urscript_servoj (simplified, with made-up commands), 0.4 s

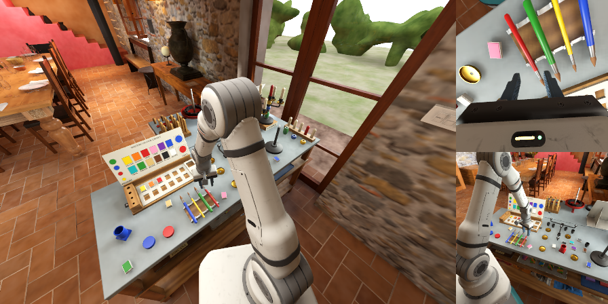R joints -23 30 120 0 29 16, 476 179 80, 1 0 -100, -12 99 0, 44. Torso joints 448. Base. Camera 5 138 745, 72 -11 -68, -15 -99 0
servoj([-0.4078, 0.5263, 2.0938, -0.0033, 0.5107, 0.2873])
rq_move(153)
set_torso([0.448])
set_base([0.000, 0.000, 0.0000])

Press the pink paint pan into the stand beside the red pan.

servoj([-0.2573, 0.4687, 2.2662, -0.0051, 0.4004, 0.2616])
